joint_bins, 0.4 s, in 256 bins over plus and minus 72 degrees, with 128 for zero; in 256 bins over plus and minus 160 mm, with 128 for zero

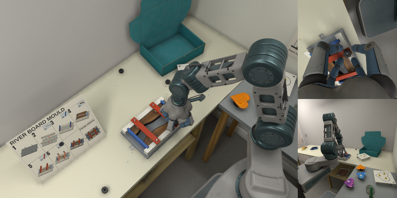R joints 52 -77 18 123 0 39 -87, 456 5 69, 0 0 -100, -38 93 0, 42, tips 0 -31 157, 31 0 158, 0 30 157, -31 0 158. Torso joints 523. Base. Camera 111 435 1049, 43 -35 -83, -65 -76 -1

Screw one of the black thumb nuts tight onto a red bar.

134 121 131 123 128 130 49 48 128 135 128 121 128 128 128 121 128 135 128 128 127 128 128 128
